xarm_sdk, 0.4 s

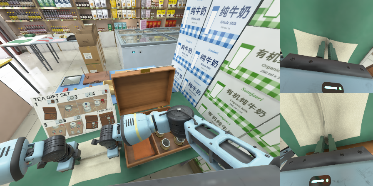R 351 113 14, 0 1 -100, 99 14 0, 14. L 323 317 14, 0 1 -100, 99 15 0, 12. Base. Head -6 42. Camera 163 -9 632, 74 -7 -67, -10 -100 0
right.set_servo_cartesian([351.5, 112.7, 13.7, -180.0, -0.5, 98.1])
right.set_gripper_position(107)
left.set_servo_cartesian([322.8, 316.8, 13.5, 179.9, -0.4, 98.5])
left.set_gripper_position(93)
base.move(0.0, 0.0, 0.0)
head.move(-5.7, 42.4)

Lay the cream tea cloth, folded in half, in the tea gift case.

right.set_servo_cartesian([351.8, 111.8, 12.0, -179.7, -0.3, 98.2])
right.set_gripper_position(40)
left.set_servo_cartesian([322.7, 316.8, 11.5, 179.8, -0.4, 98.5])
left.set_gripper_position(43)
base.move(0.0, 0.1, 0.0)
